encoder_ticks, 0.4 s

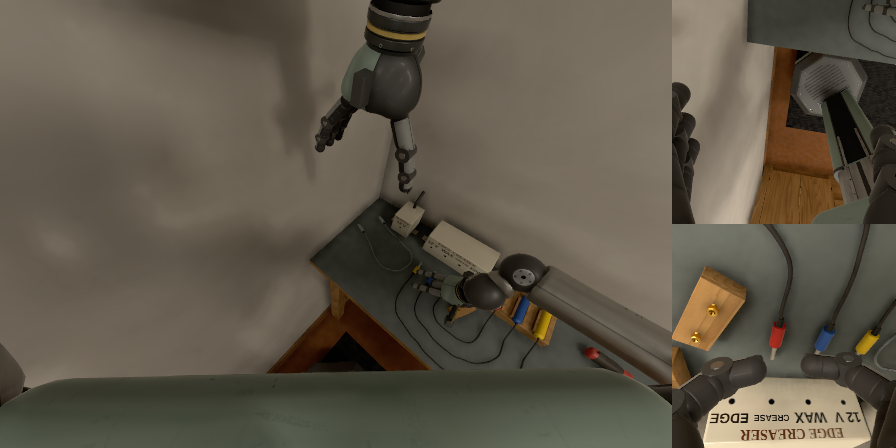R joints -3 64 -24 127 -69 -54 58, 373 -353 66, 32 -13 -94, 48 88 4, 22, tips 0 -21 129, 23 98 133, 0 19 130, -23 98 133. L joints 152 -3 -111 93 -69 58 -129, 422 -55 535, 6 8 -99, -65 -75 -10, 126, tips 0 76 145, 23 -74 147, 0 -74 147, -23 -74 147. Torso joints 869. Base. Camera 128 -4 752, 61 -1 -80, -2 -100 0
2010,2776,1777,3497,1260,1429,2709,22,0,-21,129,23,98,133,0,19,130,-23,98,133,3778,2018,780,3102,1262,2705,582,126,0,76,145,23,-74,147,0,-74,147,-23,-74,147,869,0,0,2048

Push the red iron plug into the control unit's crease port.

2095,2751,1740,3381,1220,1537,2674,22,0,-21,129,23,105,127,0,19,131,-23,105,127,3778,2017,778,3100,1262,2707,580,126,0,76,145,23,-74,147,0,-74,147,-23,-74,147,868,0,0,2048
